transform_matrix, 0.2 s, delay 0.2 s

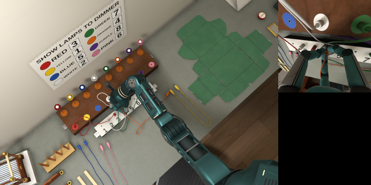R 581 -184 832, -4 22 -97, -80 -59 -10, 4, tips 0 -5 151, 16 9 152, -6 4 152. Base. Camera 352 89 2211, 13 -27 -96, -91 -41 0
matrix: 0.600 -0.799 -0.041 0.581 -0.774 -0.593 0.223 -0.184 -0.203 -0.102 -0.974 0.832; gripper: 0.004; thumb: 0.000 -0.005 0.151; index: 0.016 0.009 0.152; middle: -0.006 0.004 0.152
base: 0.000 0.000 0.000

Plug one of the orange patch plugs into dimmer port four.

matrix: 0.600 -0.799 -0.040 0.581 -0.774 -0.593 0.224 -0.184 -0.203 -0.103 -0.974 0.833; gripper: 0.024; thumb: 0.000 -0.020 0.153; index: 0.017 0.009 0.152; middle: -0.018 0.010 0.153
